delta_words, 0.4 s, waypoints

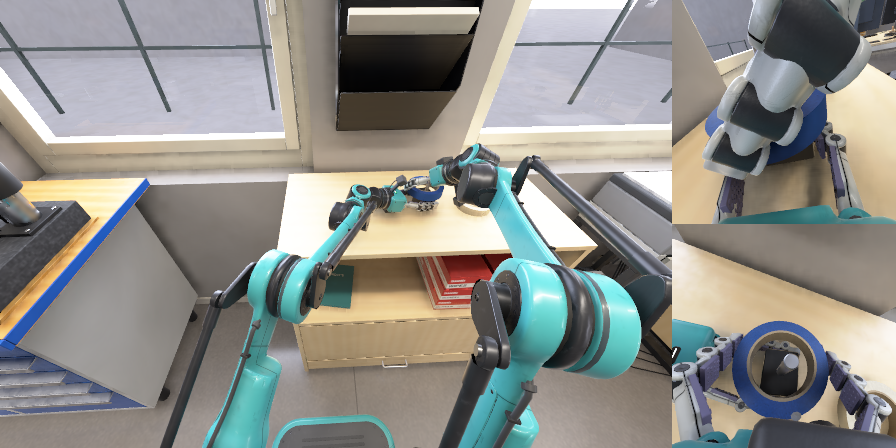R 286 489 703, -18 72 67, 97 2 24, 110. L 304 530 682, 93 23 28, 29 0 -96, 59. Camera 967, 0 69 73, 100 0 0

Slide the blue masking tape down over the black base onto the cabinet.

R right 3 down 2 near 8 ccw 1 tipleft 1 close 10 L down 2 tipaway 0 close 10
